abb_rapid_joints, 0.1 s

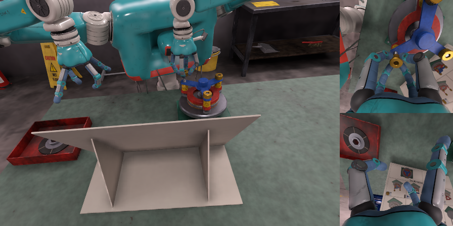R joints 71 92 -43 129 113 -100 17, 326 -340 224, 0 0 -100, 75 66 0, 53, tips 0 -33 113, 92 0 112, 0 33 114, -96 0 108. L joints 112 27 -80 112 -71 78 162, 292 -17 167, -1 1 -100, 55 84 0, 22, tips 0 18 122, 18 0 123, 0 -18 122, -17 0 123. Torso joints 398. Base. Camera 854 -246 490, -74 21 -64, 34 94 -9
T_ROB_R: MoveAbsJ [71.1,92.0,-43.0,128.8,113.0,-99.6,16.6], vmax, fine, tool0;
T_ROB_R: g_MoveTo 53.0;
T_ROB_R: Set_thumb [0.0,-33.4,113.5];
T_ROB_R: Set_index [91.8,0.0,112.4];
T_ROB_R: Set_middle [0.0,33.0,113.5];
T_ROB_R: Set_ring [-96.4,0.0,108.4];
T_ROB_L: MoveAbsJ [112.0,27.0,-80.3,111.7,-71.1,78.1,162.0], vmax, fine, tool0;
T_ROB_L: g_MoveTo 22.3;
T_ROB_L: Set_thumb [0.0,17.8,122.4];
T_ROB_L: Set_index [18.3,0.0,122.8];
T_ROB_L: Set_middle [0.0,-17.9,122.2];
T_ROB_L: Set_ring [-17.1,0.0,122.6];
Set_torso [398.1];
Set_base [0.0,0.0,0.0];

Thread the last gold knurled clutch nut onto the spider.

T_ROB_R: Set_thumb [0.0,-33.5,113.5];
T_ROB_R: Set_index [95.1,0.0,109.2];
T_ROB_R: Set_middle [0.0,33.7,113.4];
T_ROB_R: Set_ring [-95.7,0.0,108.6];
T_ROB_L: MoveAbsJ [111.9,26.8,-80.7,111.7,-71.4,77.7,163.0], vmax, fine, tool0;
T_ROB_L: g_MoveTo 7.7;
T_ROB_L: Set_thumb [0.0,9.5,118.4];
T_ROB_L: Set_index [4.0,0.0,116.2];
T_ROB_L: Set_middle [0.0,-5.7,116.1];
T_ROB_L: Set_ring [-2.9,0.0,116.1];
